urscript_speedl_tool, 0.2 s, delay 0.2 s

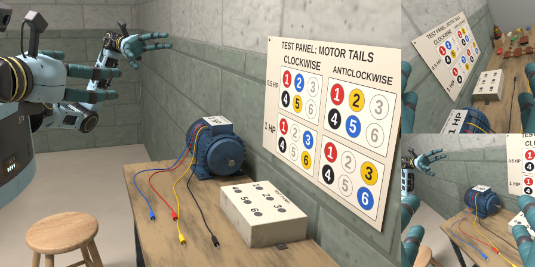R -198 92 616, 37 10 93, 90 20 -38, 100, tips 19 -57 132, 19 59 132, -19 59 132, -19 -59 132. L -154 97 1140, 65 7 -76, -71 42 -57, 112, tips 19 66 131, 19 -66 131, -19 -66 131, -19 66 131. Base. Camera 1308, 0 30 95, 100 0 0

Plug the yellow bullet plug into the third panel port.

speedl(in_tool([-0.135, 0.085, 0.079, 0.12, -0.61, -0.30]), a=5) # right
rq_move(97) # right
set_thumb([0.000, 0.031, -0.026]) # right
set_index([0.000, -0.033, -0.016]) # right
set_middle([0.000, -0.033, -0.016]) # right
set_ring([0.000, 0.033, -0.016]) # right
speedl(in_tool([0.000, 0.000, 0.000, 0.00, 0.00, 0.00]), a=5) # left
rq_move(0) # left
set_thumb([0.000, 0.000, 0.000]) # left
set_index([0.000, 0.000, 0.000]) # left
set_middle([0.000, 0.000, 0.000]) # left
set_ring([0.000, 0.000, 0.000]) # left
set_base([0.000, 0.000, 0.00])
